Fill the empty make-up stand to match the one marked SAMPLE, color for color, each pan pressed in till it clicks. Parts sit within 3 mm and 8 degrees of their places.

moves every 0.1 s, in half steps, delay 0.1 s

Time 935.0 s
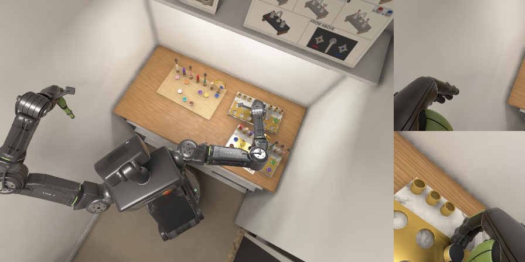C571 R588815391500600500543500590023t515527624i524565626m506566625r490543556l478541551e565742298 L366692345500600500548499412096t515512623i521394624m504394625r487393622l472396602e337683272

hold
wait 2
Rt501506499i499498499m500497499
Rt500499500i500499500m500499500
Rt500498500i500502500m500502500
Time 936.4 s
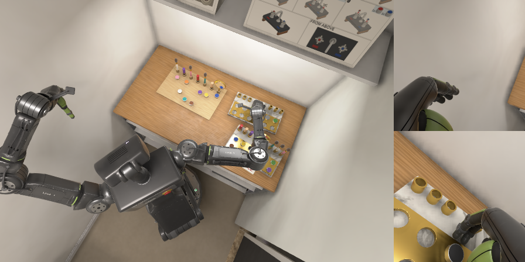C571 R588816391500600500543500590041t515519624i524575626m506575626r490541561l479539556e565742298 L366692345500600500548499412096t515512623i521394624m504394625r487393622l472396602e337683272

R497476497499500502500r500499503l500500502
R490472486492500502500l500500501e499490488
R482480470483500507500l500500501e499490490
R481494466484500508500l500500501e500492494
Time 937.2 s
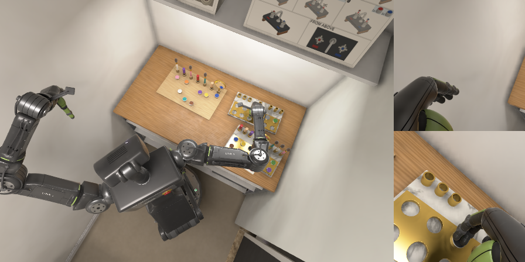C571 R584813385495599490543511590040t515519624i523573625m506573625r490540566l478539559e565740296 L366692344500600500548500412096t515512623i521394624m504394625r487393622l472396602e337683272

Ri501502500
R499518496i501503500m500503501
hold
Ri501504501m500504502
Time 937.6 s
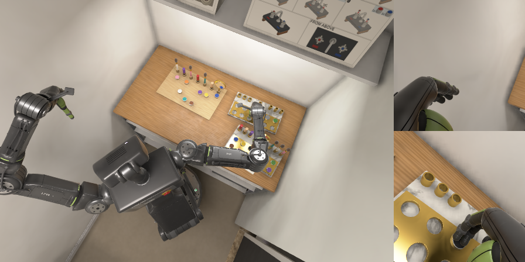C571 R584814385496600491543510590039t515519624i523572624m506572624r490540566l478539559e565740297 L366692344500600500548500412096t515512623i521394624m504394625r487393622l472396602e337683272

Rm500505502
Ri501505502
R498508494m500506502
R499496496
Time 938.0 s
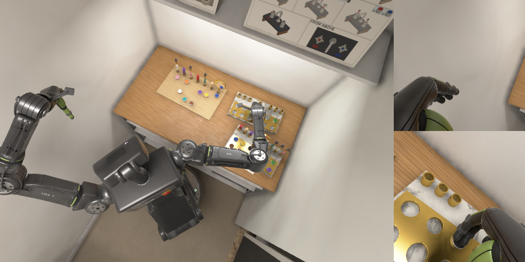C571 R584814385496600491543510590040t515519624i523573625m506573625r490540566l478539559e565740296 L366692344500600500548500412096t515512623i521394624m504394625r487393622l472396602e337683272

R480488501497498503500i501504501
R443484511500494500500i501503501
R410484520502490499500i500499500m500498500
R395484524504488499500i499497499m500497499e502502514
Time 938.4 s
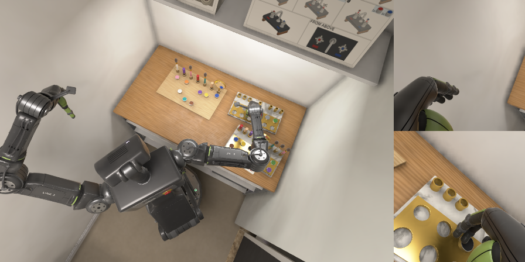C571 R577812386495599490540511591045t515519624i524578626m506578626r490540566l478539559e565739296 L367692345500600499548500412096t515512623i521394624m504394625r487393622l472396602e337683272

R392488529506488498500m500497499e502508524
R396492536506486498500e504512538
R399494541504486499500
R400494545504486499500
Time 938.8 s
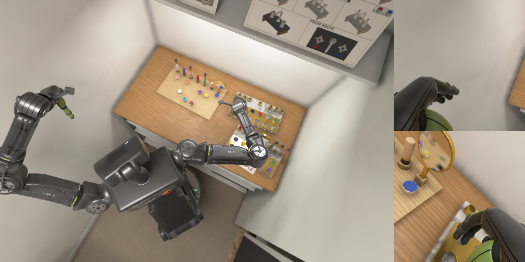C571 R557810392497600493532507594042t515519624i523575625m506575625r490540566l478539559e566740301 L366692344500600500548499412096t515512623i521394624m504394625r487393622l472396602e337683272

R401494547504486499500
R402494551506488498500
R405494556506488498500e488510582
R408496559506486498500e482512588
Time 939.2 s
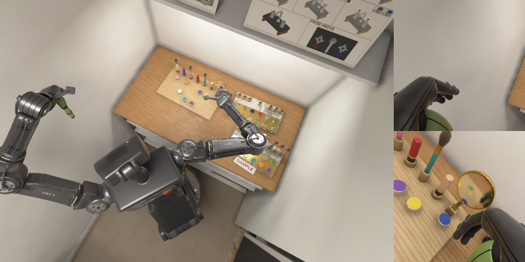C571 R533809405499600496522504597041t515519624i523575625m506575625r490540566l478539559e565741316 L366692345500600500548499412096t515512623i521394624m504394625r487393622l472396602e337683272

R413502562506488498500
R423512562504490499500
R440520549502492499500
R464522528
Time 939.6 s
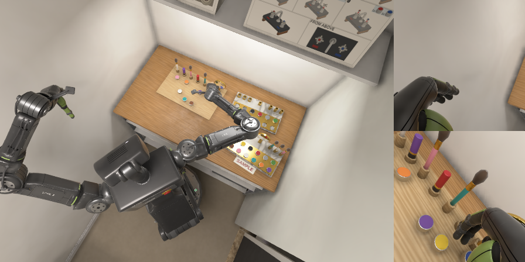C571 R517811417500600499514501599041t515519624i523575625m506575625r490540566l478539559e561742335 L366692345500600500548499412096t515512623i521394624m504394625r487393622l472396602e337683272

R484516510
R496506501
hold
hold
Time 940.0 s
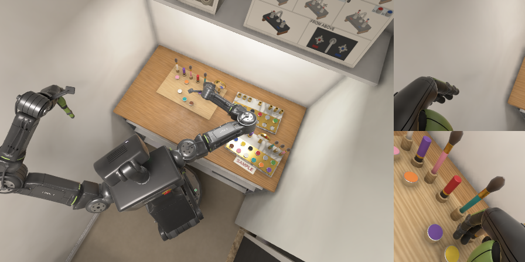C571 R513815422500600499512501599041t515519624i523575625m506575625r490540566l478539559e558742342 L366692345500600499548499412096t515512623i521394624m504394625r487393622l472396602e337683272

R499498496
R499504498
R502514501502500499500
R504518501
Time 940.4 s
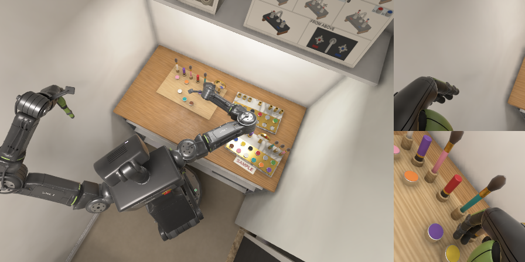C571 R513816422500600500512500599041t515519624i523575625m506575625r490540566l478539559e557742342 L366692345500600499548499412096t515512623i521394624m504394625r487393622l472396602e337683272

R504518499
R499512498
hold
R499498498
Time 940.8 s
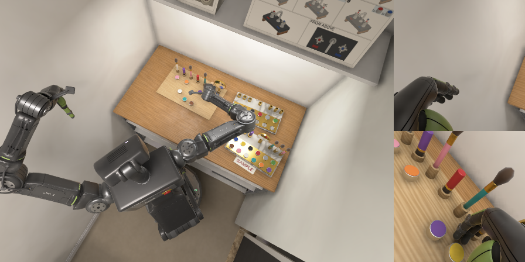C571 R513819422500600500512500599041t515519624i523575625m506575625r490540566l478539559e557742344 L366692345500600499548499412096t515512623i521394624m504394625r487393622l472396602e337683272

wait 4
R499496496
hold
hold
hold
Rt500512500i500488500m500488500
hold
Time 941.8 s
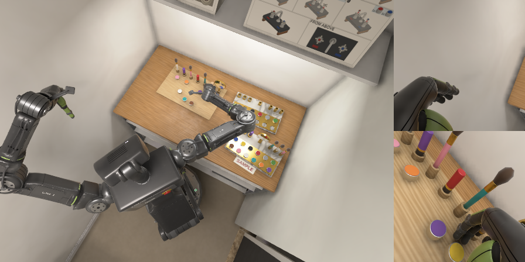C571 R513819422500600500512500599041t515519624i523575625m506575625r490540566l478539559e557742344 L366692345500600499548499412096t515512623i521394624m504394625r487393622l472396602e337683272

Rt500508500i500492500m500492500
Rt501504499i500499499m500499499r500500499
Rt501509497i500498498m500498498r500500497l501500498
Rt501511497i499496499m500496498
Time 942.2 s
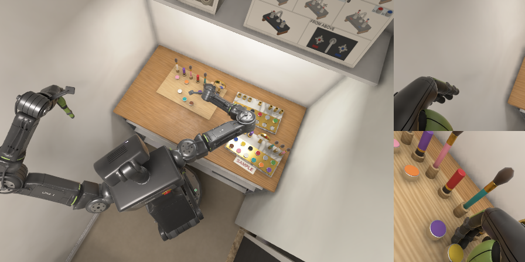C571 R513819422500600500512500599025t515527625i524566625m506567625r490540566l478539559e557742344 L366692345500600499548499412096t515512623i521394624m504394625r487393622l472396602e337683272

R501492496i499495499r500500497l501501497
R500478494i499494499m500494498r500500497
R510464483r500500497l500500498
R525454460500502500500r500500497l500500498
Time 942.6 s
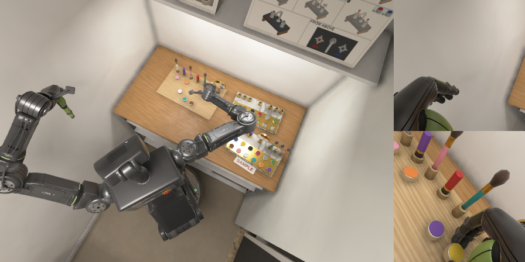C571 R514817421500600500512500599023t515528624i524566625m506566625r490540562l479540556e557742343 L366692345500600499548499412096t515512623i521394624m504394625r487393622l472396602e337683272

R542456439500506500500t501510498r500500497l500500498
R556466429500508500500e531502407
R568478428500508500500r500501497l500501498e527508398
R575488433500510500500e520500402
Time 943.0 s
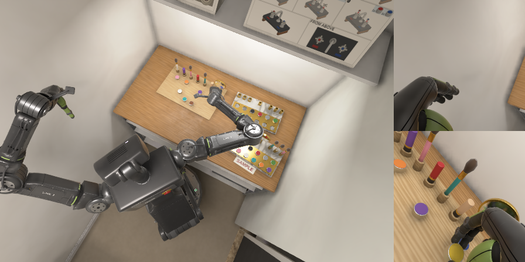C571 R524809409500600501517499599023t515528624i524566625m506566625r490540559l479540554e563741327 L366692345500600499548499412096t515512623i521394624m504394625r487393622l472396602e337683272

R582492441500510500500e512492406
R586494450498510501500r499501499l500501498e507490416
R591494461498510501500e502492429
R596494473500510500500
